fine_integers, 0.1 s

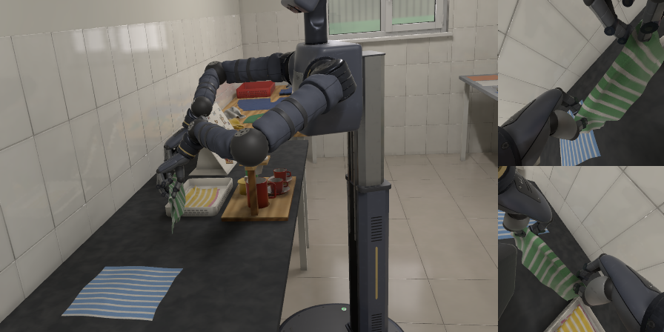R 530 -82 221, 1 0 -100, 99 14 1, 0, tips 19 44 122, 24 58 126, 10 56 126, -10 43 56, -22 42 51. L 556 94 188, 7 21 -98, -96 28 -1, 0, tips 16 -45 122, 22 -58 125, 8 -56 125, -10 -43 56, -22 -41 51. Base. Camera 469 1496 706, -11 -95 -31, -99 14 -8
53029,-8232,22062,20521,23705,56,0,1871,4378,12194,2376,5828,12609,969,5643,12551,-1002,4304,5582,-2191,4205,5071,55557,9375,18841,-17792,23599,1889,0,1645,-4451,12154,2234,-5794,12520,785,-5569,12476,-1002,-4313,5593,-2179,-4143,5117,0,0,0

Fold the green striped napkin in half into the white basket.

52905,-8387,22146,20367,23840,55,0,1879,6815,10962,2076,4131,11873,553,4135,11744,-1017,4271,5582,-2131,4143,5113,55277,9215,18824,-17951,23489,1908,12,1889,-6693,11013,2065,-4240,11897,549,-4281,11739,-1016,-4341,5568,-2120,-4068,5147,0,0,2
